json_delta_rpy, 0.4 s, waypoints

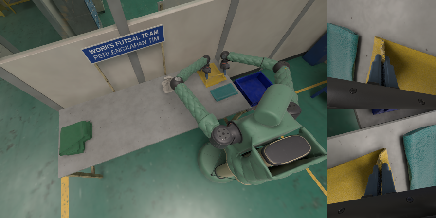R 769 -291 870, -45 0 -89, -89 0 45, 4. L 779 -77 887, -44 1 -90, 90 0 -44, 3. Base. Camera -75 601 2160, 46 -7 -88, -33 -94 -9

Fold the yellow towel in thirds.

{"right": {"position": {"x": 29.5, "y": 1.6, "z": -24.5}, "rotation": {"roll": -0.2, "pitch": 9.0, "yaw": -0.1}, "grip": 0.00}, "left": {"position": {"x": 36.8, "y": 1.0, "z": -33.9}, "rotation": {"roll": -0.1, "pitch": 8.9, "yaw": 0.0}, "grip": 0.00}}
